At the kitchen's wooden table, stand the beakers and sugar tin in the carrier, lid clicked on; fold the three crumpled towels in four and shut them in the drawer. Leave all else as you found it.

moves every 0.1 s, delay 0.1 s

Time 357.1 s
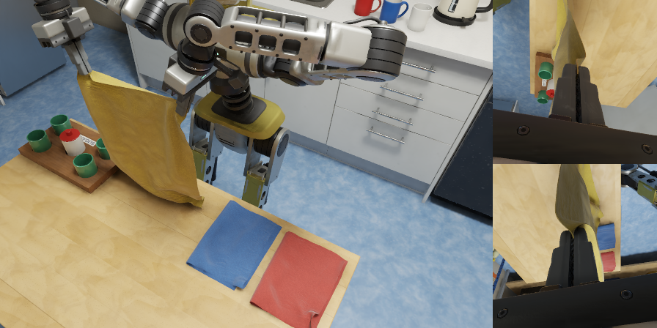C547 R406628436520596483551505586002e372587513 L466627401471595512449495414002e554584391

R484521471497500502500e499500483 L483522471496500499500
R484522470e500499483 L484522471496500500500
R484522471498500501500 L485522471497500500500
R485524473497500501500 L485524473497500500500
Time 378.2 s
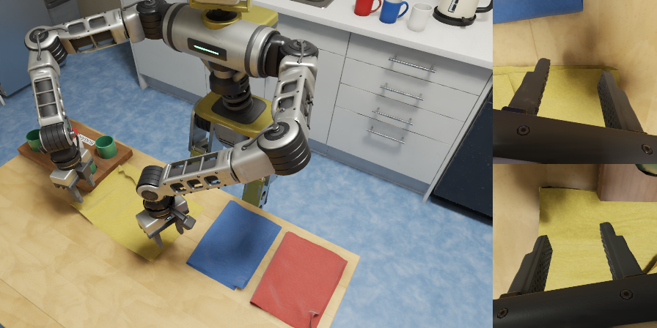C547 R387711419502600504530496595050e367632482 L452708379503600503427504431050e519624377

R485507489502514499500 L475513490502485499500
R487506491502512499500 L479511492501488499500
R490505494501508500500 L483509494500491499500
R492503496501505500500 L487507495500495500500
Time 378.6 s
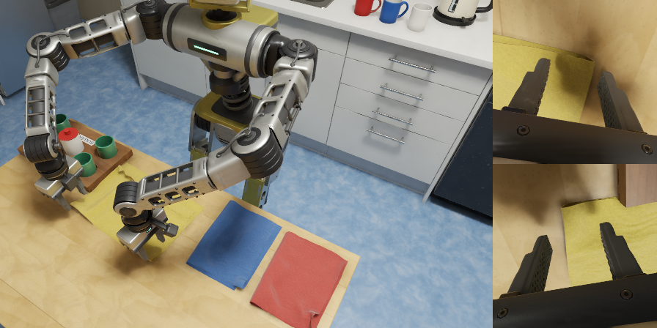C547 R381715414504600507549492587050e369635478 L441714375505600506444508417050e505631381

R496501497
L499501499
R500500500 L500500500500500500500
hold
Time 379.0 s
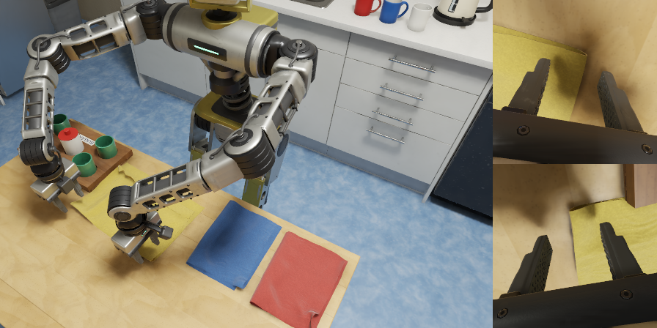C547 R380715414505600507551491586050e369635477 L440715375504600507446508416050e503632382

hold
R500503502499501501500 L501503501
R501507503499502501500 L502507501
R501510505500503500500 L502510501
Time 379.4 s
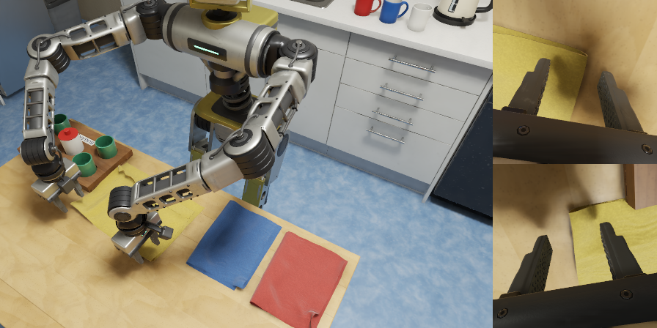C547 R380716414504600506552493585050e369636478 L440716375504600507446508416050e503633382

R501511505500503500500 L502510501500501501500
R501510504 L502509502
R501507503500502501500 L502508501
R500504502
